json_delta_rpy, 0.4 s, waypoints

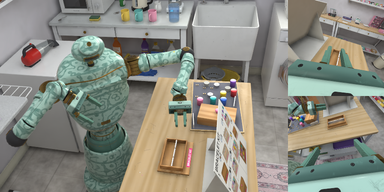R 397 -97 1101, 46 64 -62, 80 -60 -3, 110. L 592 256 1026, 86 -45 -25, -47 -88 -1, 28. Base. Camera 1511 -268 2013, -74 28 -61, 42 91 -8

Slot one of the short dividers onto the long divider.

{"right": {"position": {"x": 0.7, "y": -0.2, "z": -0.4}, "rotation": {"roll": 0.0, "pitch": -0.1, "yaw": -0.1}}, "left": {"position": {"x": -20.1, "y": 29.4, "z": -4.0}, "rotation": {"roll": 25.1, "pitch": 0.8, "yaw": 5.5}}, "base": {"forward": 0.1, "left": 0.0, "turn_left": 0.0}}
